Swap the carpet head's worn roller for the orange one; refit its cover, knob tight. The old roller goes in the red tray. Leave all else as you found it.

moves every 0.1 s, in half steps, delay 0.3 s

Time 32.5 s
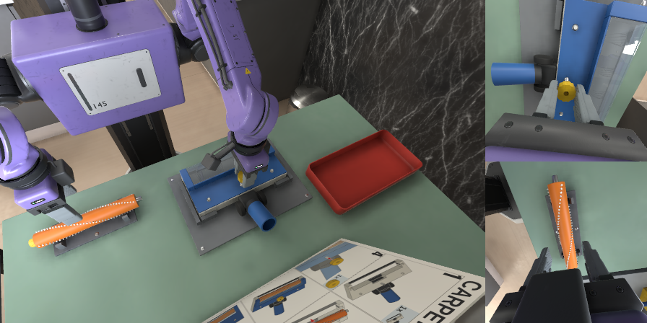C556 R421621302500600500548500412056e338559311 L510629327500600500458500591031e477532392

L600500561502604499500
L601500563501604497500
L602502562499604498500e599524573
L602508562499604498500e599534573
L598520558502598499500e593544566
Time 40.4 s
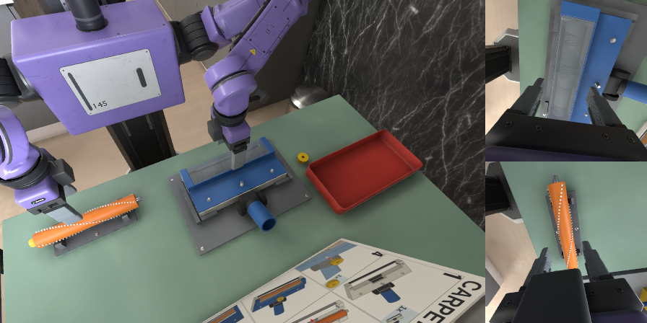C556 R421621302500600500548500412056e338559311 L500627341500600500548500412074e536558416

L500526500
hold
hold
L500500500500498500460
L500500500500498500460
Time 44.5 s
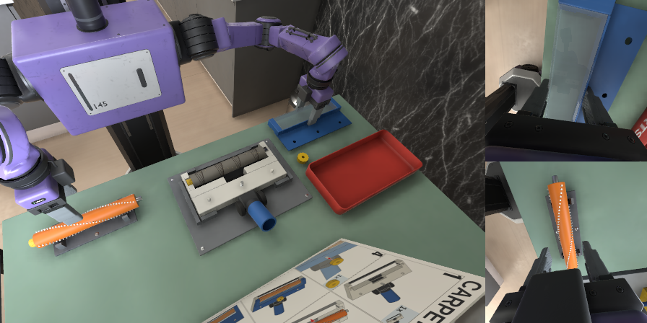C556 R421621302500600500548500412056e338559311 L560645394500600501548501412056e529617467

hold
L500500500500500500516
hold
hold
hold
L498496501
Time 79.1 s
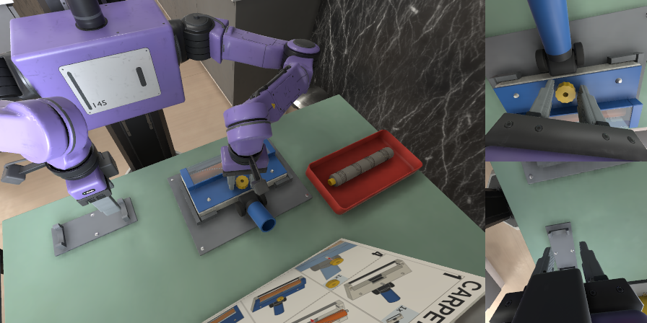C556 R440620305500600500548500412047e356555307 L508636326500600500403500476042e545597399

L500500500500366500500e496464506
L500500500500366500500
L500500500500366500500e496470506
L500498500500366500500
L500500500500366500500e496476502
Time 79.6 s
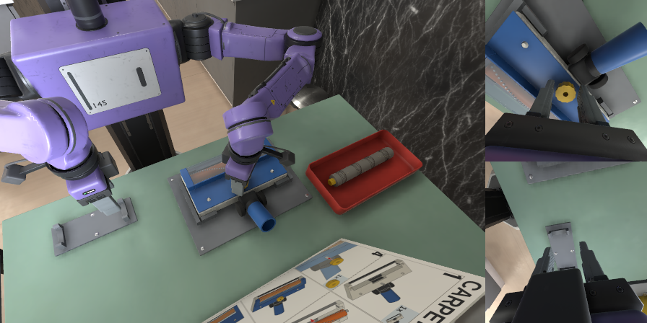C556 R440620305500600500548500412047e356555307 L508636325500600500473500404042e544589401

L500500500500366500500
L500500500500366500500
L500498500500366500500e492468502
L498498501500366500500
L498500501501366502500
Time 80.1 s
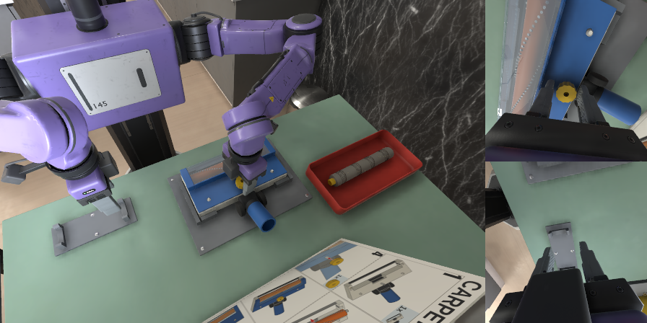C556 R440620306500600500548500412047e356555307 L508636325500600500570500428042e544583402

L500500500501366502500e490468502
L500500500500366500500
L500498500500366500500e487468502
L500498500500374500500
L501498502500412500500
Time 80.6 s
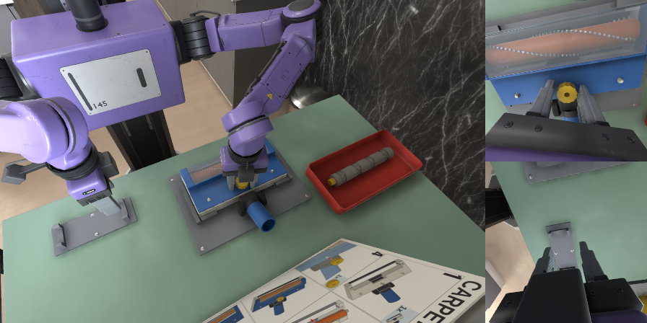C556 R440620305500600500548500412047e356555307 L508636326500600500597500524042e541575402

hold
L500500500
L500500500500500500460
L500500500500500500460
L500500500500500500466
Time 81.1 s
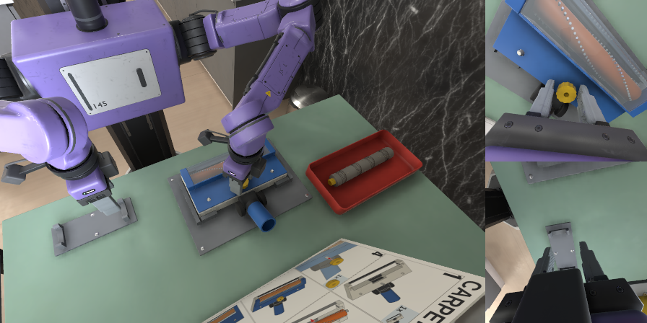C556 R440620306500600500548500412047e356555307 L508636326500600500550500587042e539568403

hold
L499500498500508500500
L499500498500546500500e509520500
L499500498500590500500
L499500498500622500500e517540499
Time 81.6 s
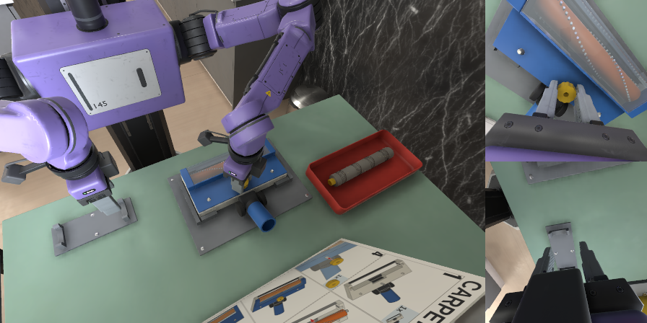C556 R440620306500600500548500412047e356555307 L508636326500600500550500587031e539568403

L499500498500634500500
L499500498501636502500
L499500498500636500500e512538497
L499500498500636500500
L499500498500636500500
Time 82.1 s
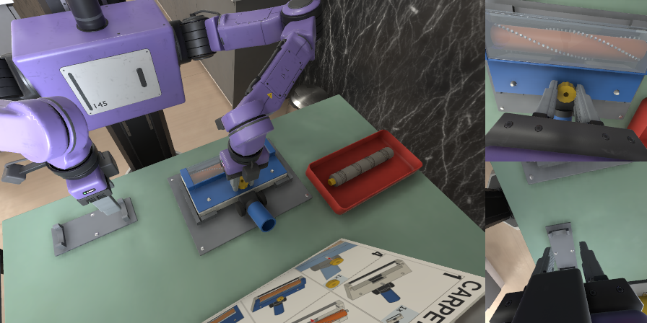C556 R440620306500600500548500412047e356555307 L508636326500600500596500529031e541574402

L499500498500636500500e508532498
L497500499500636500500
L497500499500636500500e506536495
L497500499500636500500
L497500499500636500500e505538491
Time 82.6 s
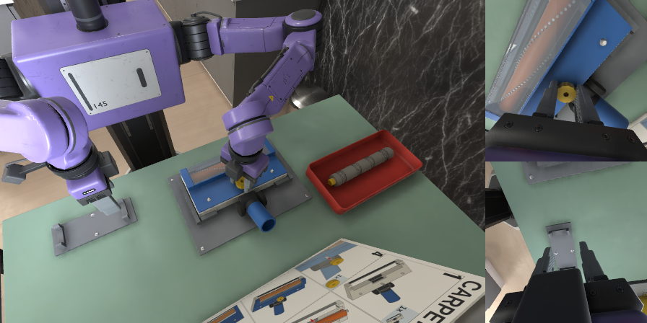C556 R440620306500600500548500412047e356555307 L508636326500600500573500432031e543581402

L497500499500636500500
L497500499500636500500
L497500499500636500500e501532493
L497500499500636500500
L498500501500636500500e499538489
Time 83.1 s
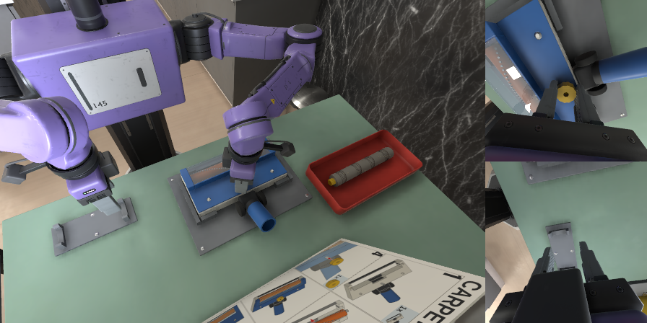C556 R440620306500600500548500412047e356555307 L508636326500600500478500403031e544589401

L498500501500636500500
L498500501500636500500
L498500501500634500500e498532490
L500500500500626500500
L499500498500588500500
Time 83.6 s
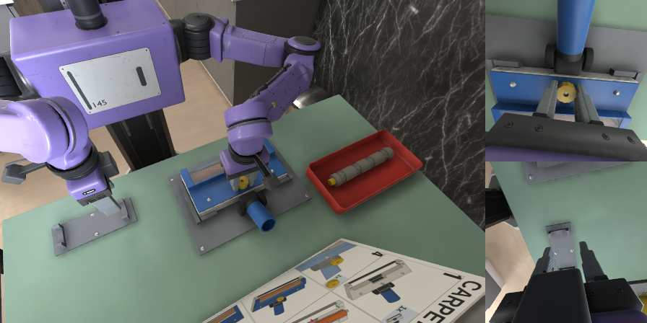C556 R440620305500600500548500412047e356554307 L508636326500600500404500471031e545596400

L499500498500544500500
hold
hold
hold
L500500500500500500511
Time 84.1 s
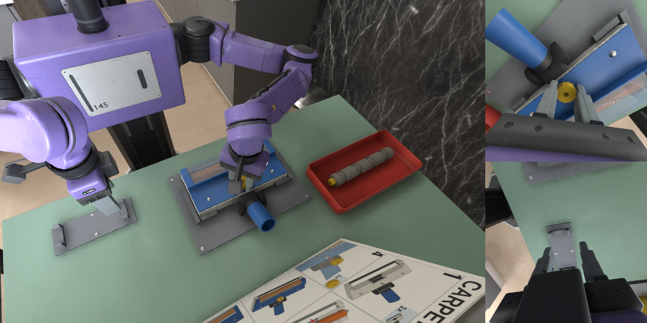C556 R440620306500600500548500412047e356556308 L508636326500600500408500540031e544601398

hold
hold
hold
L500500500500474500500
L500500500500430500500
L500500500500390500500e501470506
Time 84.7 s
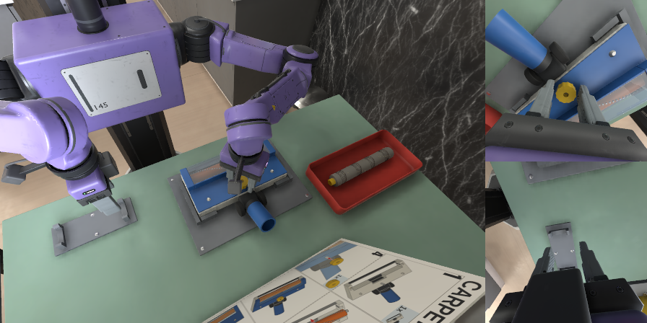C556 R440620305500600500548500412047e356556308 L508636326500600500408500540042e544601399

Re500500500 L500500500500372500500
L500500500500368500500e500472504
L500498500499366498500
L498500501500366500500
L500498500500366500500e498468505
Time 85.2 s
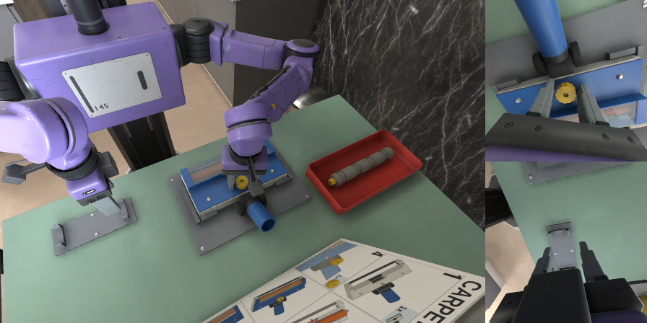C556 R440620306500600500548500412047e356557308 L508637326500600500401500486042e545597400

L500498500500366500500
L500500500500366500500e497474504
L500500500500366500500
L500500500500366500500
L500500500500366500500e493466503
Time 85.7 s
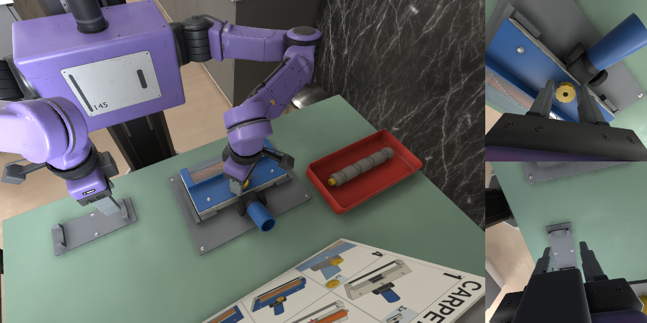C556 R440620305500600500548500412047e356556308 L508636326500600500462500407042e544589401

L500498500500366500500
L500498500500366500500e493472503
L500498500500366500500
L498500501500366500500e492472502
L500500500500366500500
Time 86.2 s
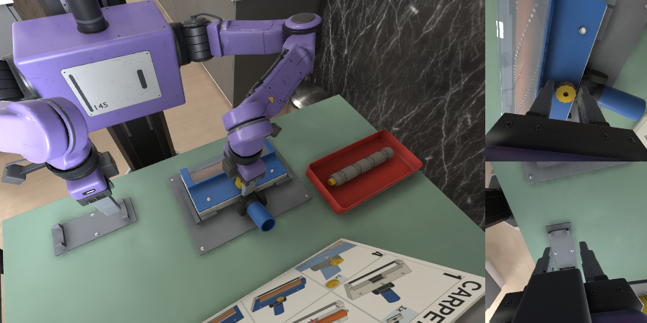C556 R440620306500600500548500412047e356556308 L508636325500600500561500421042e543582402

L500500500500366500500e490468502
L500500500500366500500
L498500501500366500500e486466504
L500498500500366500500
L500498500500390500500
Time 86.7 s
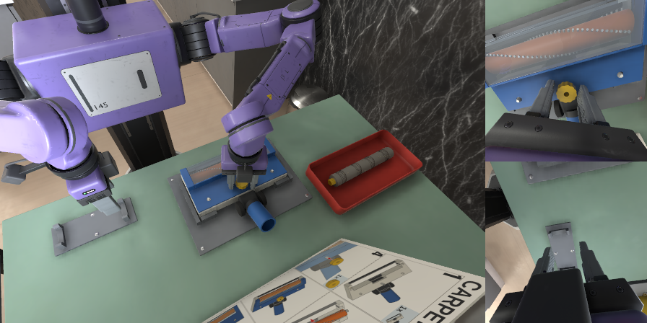C556 R440620306500600500548500412047e356556308 L508636325501600500599499514042e541575402

L500498500498436501500
L500500500498476501500
hold
L500500500500500500460
L500500500500500500460
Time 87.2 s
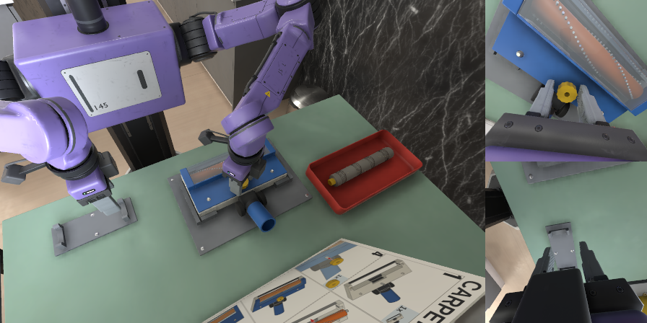C556 R440620305500600500548500412047e356556308 L508636325500600500551500586042e537567403

L500500500500500500466
hold
L497500499500526500500e508514498
L497500499500570500500
L497500499500610500500e517536499
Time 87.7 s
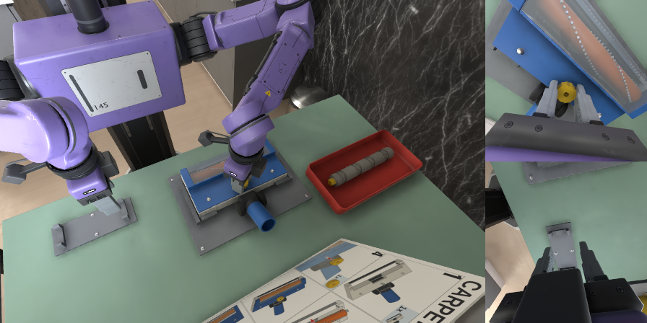C556 R440620306500600500548500412047e356556308 L508636326500600500549500587031e537567403

L497500499500630500500
L497500499500636500500e516540497
L497500499500636500500
L500500500500636500500e514540496
L500500500500636500500
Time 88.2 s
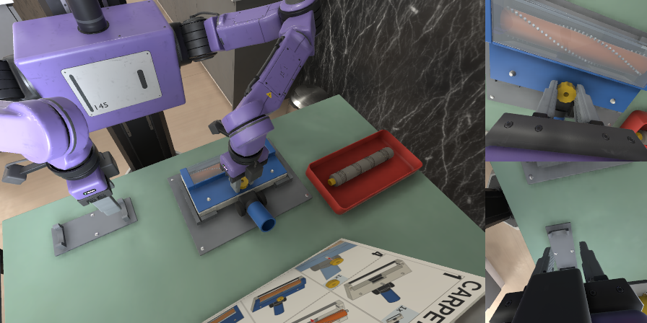C556 R440620306500600500548500412047e356556308 L508636326500600500587500549031e540572403

L500500500500636500500
L499500498500634500500e508536494
L499500498500634500500
L499500498500634500500
L500500500500634500500e505530496
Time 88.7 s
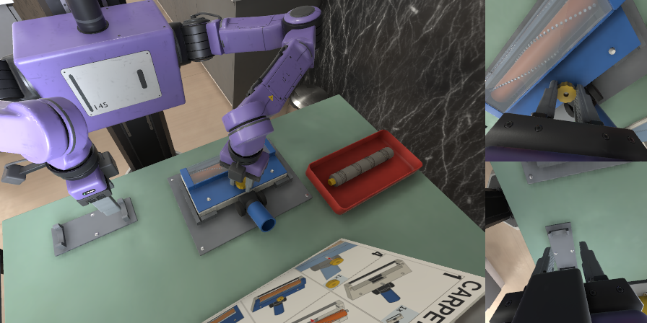C556 R440620305500600500548500412047e356556308 L508636326500600500585500448031e543580402

L500500500500634500500
L500500500500634500500e504534494
L500500500500634500500
L500500500500634500500e502538490
L500500500500634500500
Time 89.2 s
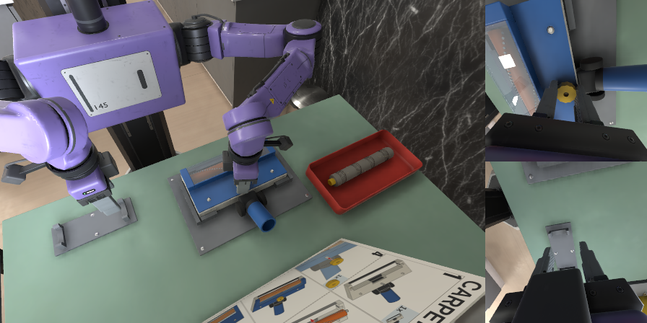C556 R440620305500600500548500412047e356556308 L508636326500600500498500400031e544587401

L499500498500634500500
L499500498500634500500e500536491
L499500498500636500500
L499500498500636500500
L497500499500610500500
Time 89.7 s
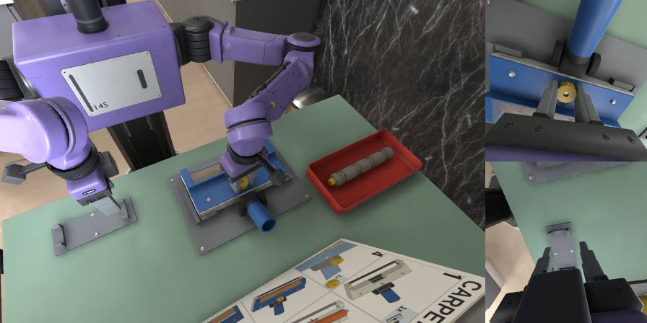C556 R440620305500600500548500412047e356556308 L508636326500600500413500451031e545594400

L497500499500564500500
hold
hold
hold
L497500499500500500511
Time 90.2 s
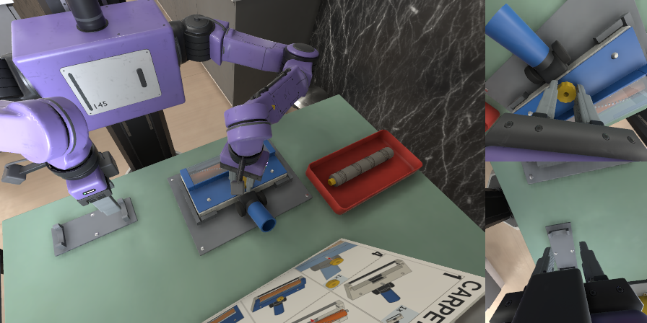C556 R440620306500600500548500412047e356555307 L508637326500600500407500538031e544600399

hold
hold
hold
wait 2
L500500500500492500500
L501500502500454500500e502496504
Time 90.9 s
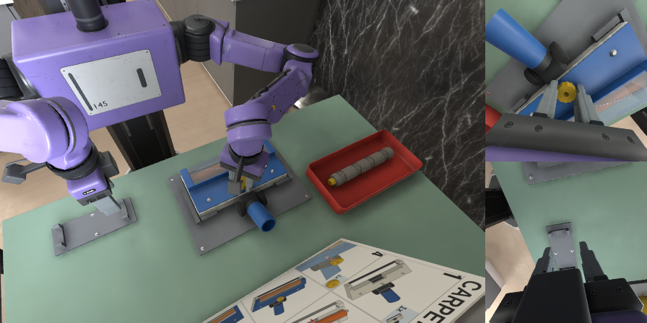C556 R440620306500600500548500412047e356555307 L508636326500600500408500540042e544600399

L501500502500408500500
L500500500500378500500
L500498500500368500500e501466506
L500498500500366500500
L500500500500366500500e499468507
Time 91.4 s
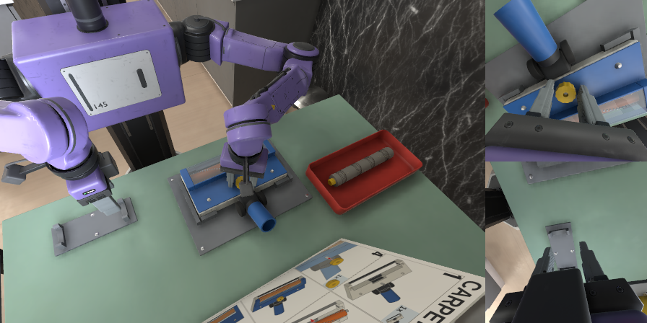C556 R440620306500600500548500412047e356556307 L508637326500600500400500506042e545599399

L500500500500366500500
L500500500500366500500e498472505
L500498500500366500500
L500498500500366500500e497472504
L500500500500366500500
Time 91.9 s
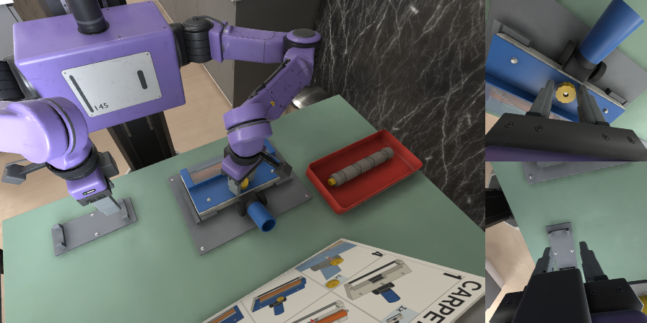C556 R440620306500600500548500412047e356556308 L508637325500600500444500417042e544591400

L500500500500366500500e495470503
L500500500500366500500
L500498500500366500500e493470503
L500498500500366500500
L498500501500366500500e492470502
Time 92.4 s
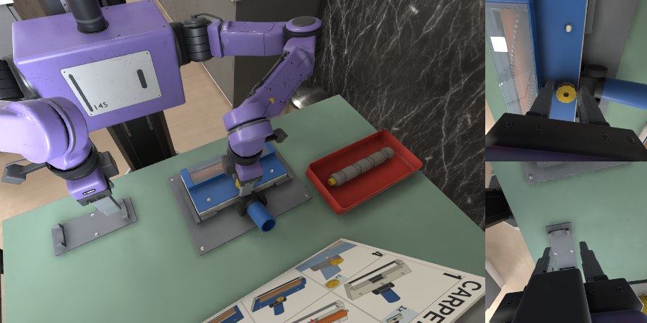C556 R440620305500600500548500412047e356556308 L508637325500600500544500410042e544585402

L498500501500366500500
L500500500500366500500e490468502
L500498500500366500500
L500498500500366500500e487468502
L500498500500366500500
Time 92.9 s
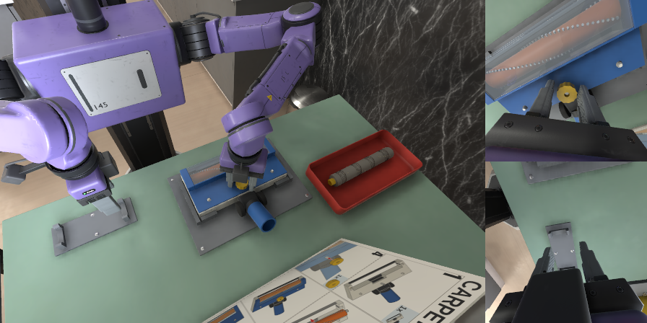C556 R440620305500600500548500412047e356556308 L508637326500600500600500493042e542577402

L500500500500374500500
L500500500500412500500e488476503
L500500500498456501500
hold
L500500500500500500460
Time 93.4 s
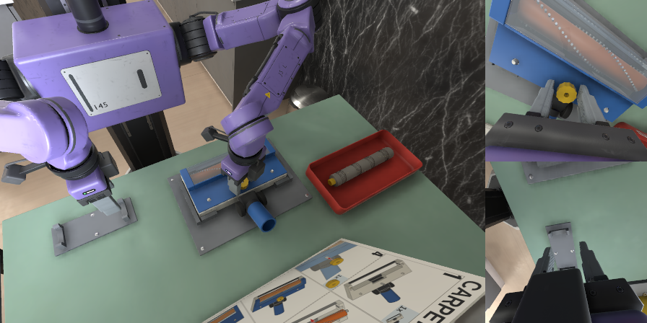C556 R440620306500600500548500412047e356556308 L508637325501600500559499581042e538569402

L500500500500500500460
L500500500500500500469
hold
L500500500500508500500
L498500501500548500500
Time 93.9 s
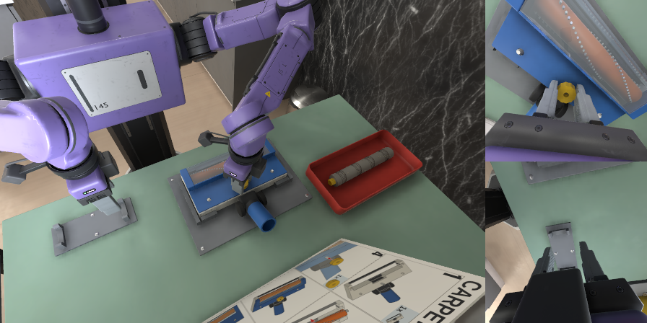C556 R440620306500600500548500412047e356556308 L508637326500600500549500587030e538568403

L498500501500592500500e513526498
L498500501500622500500
L500500500500632500500e516540497
L499500498500634500500
L499500498500634500500e514540496
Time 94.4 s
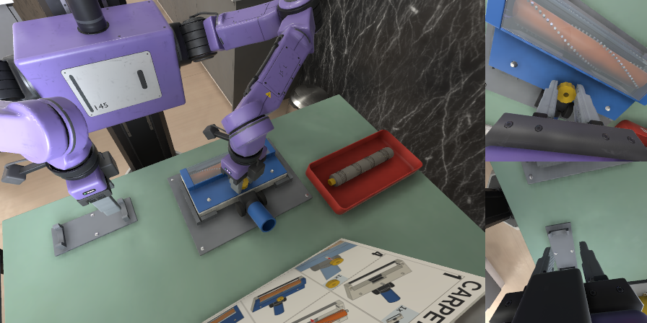C556 R440620305500600500548500412047e356556308 L508637326500600500576500565030e539570403

L499500498500634500500
L498500501500634500500e511536495
L498500501500634500500
L498500501500634500500e508536494
L497500499500636500500
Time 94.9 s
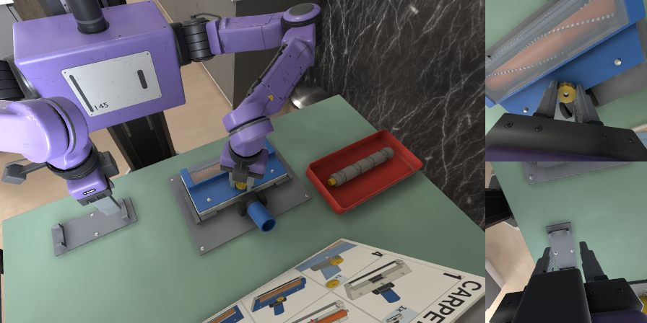C556 R440620306500600500548500412047e356556308 L508637326500600500594500467030e542578402

L497500499500636500500
L497500499500634500500e505530496
L497500499500634500500
L498500501500634500500e504536494
L498500501500634500500
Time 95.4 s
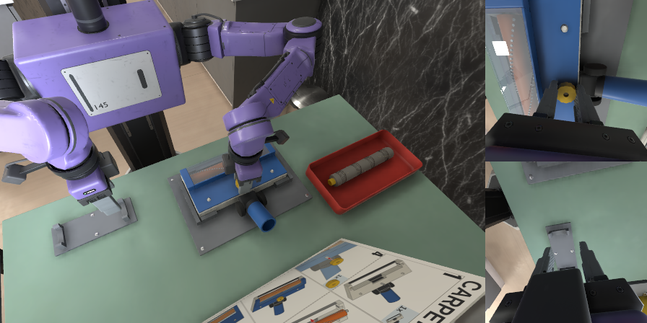C556 R440620306500600500548500412047e356556308 L508637326500600500518500402030e544585401

L498500501500634500500e501534493
L499500498500634500500
L499500498500634500500e500534491
L499500498500634500500
L498500501500634500500e499536489
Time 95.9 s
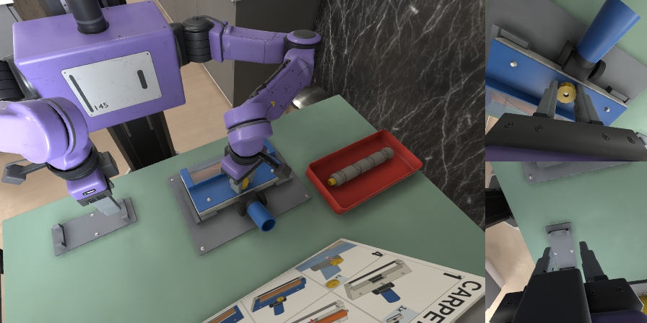C556 R440620305500600500548500412047e356556308 L508637326500600500424500435030e545592401

L498500501500628500500
L500500500500590500500
L499500498500546500500
hold
L500500500
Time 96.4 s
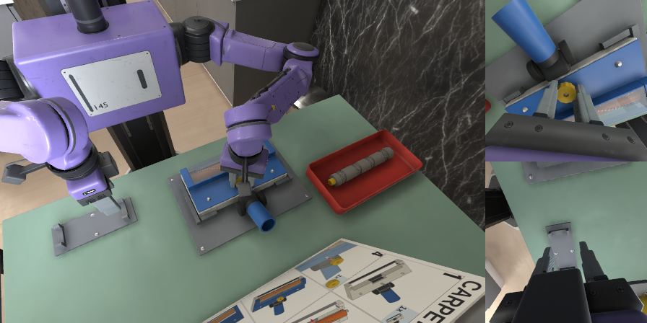C556 R440620305500600500548500412047e356556308 L508637326500600500404500529030e545600399

hold
L500500500500504500520
hold
hold
hold
L500496500500500500500
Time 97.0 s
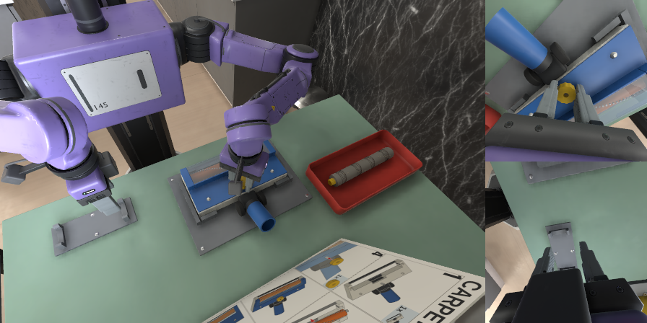C556 R440620305500600500548500412047e356556308 L508637326500600500408500539038e544601399

L500478500
L500454500500498500500
L498426501500488500500
L502410504500476500513e496448497
L517404521500460500500
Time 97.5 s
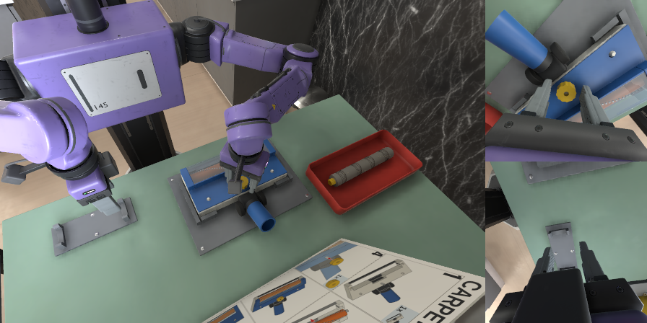C556 R440620305500600500548500412047e356556308 L508635325500600500408500540050e544600399

L534412544500450500526
L555434569500448500500
L567458585500452500504
L572476592500456500500
L571484588502460499500
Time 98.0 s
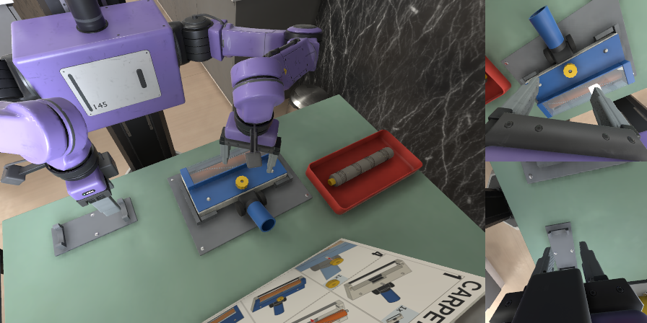C556 R440620305500600500548500412047e356555307 L512616330500600500401500515089e544588401

L557488573502466499500
L541492554503476501500
L523498529503486501500
L510500513
hold
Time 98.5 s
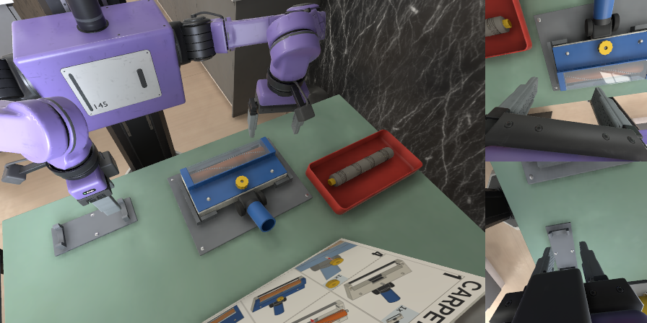C556 R440620306500600500548500412047e356556307 L526610349500600499401500484094e547586423

hold
hold
hold
hold
hold
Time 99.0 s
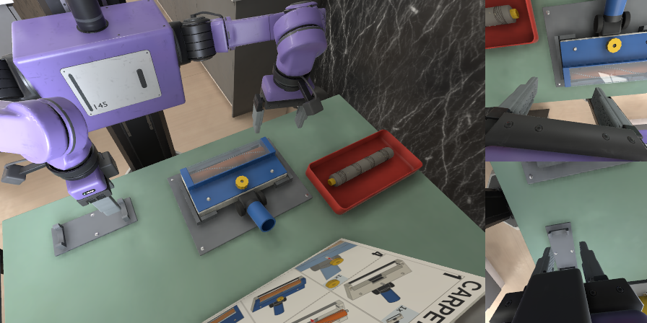C556 R440620305500600500548500412047e356556307 L528610351500600500402500480094e547586427

hold
hold
hold
hold
hold
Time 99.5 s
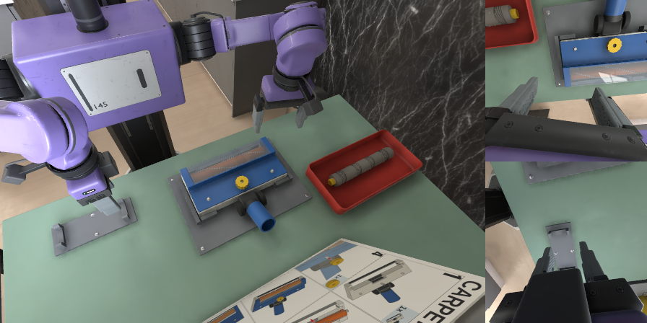C556 R440620306500600500548500412047e356556307 L528610351500600500402500480094e547586427

done
